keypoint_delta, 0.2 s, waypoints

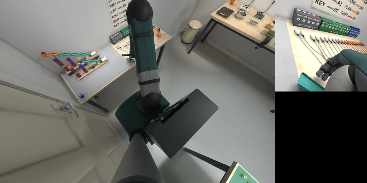R -75 749 653, -23 97 2, 9 0 100, 39, tips 15 20 124, 21 73 125, 4 75 125. Base. Camera 1583, 0 93 36, 100 0 0

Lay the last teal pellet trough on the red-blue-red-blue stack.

R501520500500500507500500493t500508499i500495499m500498499 B500500500
